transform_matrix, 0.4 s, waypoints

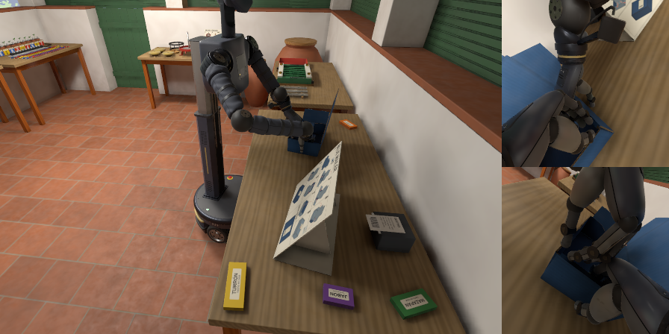R 505 -117 37, -2 14 -99, -1 99 14, 23, tips 14 28 125, 21 65 126, 4 66 125, -13 66 121, -27 68 109. L 436 -101 95, -2 1 -100, -92 38 2, 9, tips 15 -35 124, 21 -57 125, 4 -61 126, -12 -61 122, -27 -62 110. Base. Camera 666 -1380 780, -28 77 -57, 94 34 0
right matrix: -1.000 -0.010 -0.017 0.505 -0.012 0.990 0.142 -0.117 0.016 0.142 -0.990 0.037; gripper: 0.023; thumb: 0.014 0.028 0.125; index: 0.021 0.065 0.126; middle: 0.004 0.066 0.125; ring: -0.013 0.066 0.121; little: -0.027 0.068 0.109
left matrix: -0.380 -0.925 -0.019 0.436 -0.925 0.380 0.015 -0.101 -0.006 0.023 -1.000 0.095; gripper: 0.009; thumb: 0.015 -0.035 0.124; index: 0.021 -0.057 0.125; middle: 0.004 -0.061 0.126; ring: -0.012 -0.061 0.122; little: -0.027 -0.062 0.110
base: 0.000 0.000 0.000

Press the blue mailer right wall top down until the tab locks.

right matrix: -1.000 -0.014 -0.007 0.506 -0.015 0.990 0.140 -0.116 0.005 0.140 -0.990 0.059; gripper: 0.030; thumb: 0.015 0.024 0.125; index: 0.021 0.069 0.126; middle: 0.004 0.070 0.125; ring: -0.013 0.070 0.121; little: -0.027 0.072 0.109
left matrix: -0.383 -0.922 -0.060 0.434 -0.924 0.380 0.046 -0.093 -0.020 0.073 -0.997 0.113; gripper: 0.020; thumb: 0.015 -0.034 0.124; index: 0.023 -0.074 0.128; middle: 0.004 -0.064 0.126
